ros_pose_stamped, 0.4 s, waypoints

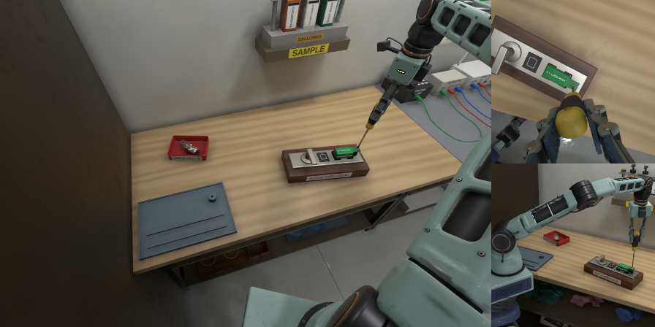R 655 -129 266, 1 3 -100, 88 -48 0, 31. Base. Head 12 51. Camera -7 151 736, 62 13 -78, 21 -98 0
pose: {position: {x: 0.6547, y: -0.1289, z: 0.2662}, orientation: {x: -0.860, y: -0.510, z: -0.013, w: 0.010}}
gripper: {position: 0.0310}
base: {forward: 0.0000, left: 0.0000, turn_left: 0.000}
head: {pan: 0.210, tilt: 0.891}

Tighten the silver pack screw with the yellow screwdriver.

pose: {position: {x: 0.6534, y: -0.1255, z: 0.2621}, orientation: {x: -0.998, y: -0.063, z: -0.016, w: 0.005}}
gripper: {position: 0.0004}
base: {forward: -0.0001, left: -0.0001, turn_left: 0.000}
head: {pan: 0.208, tilt: 0.890}
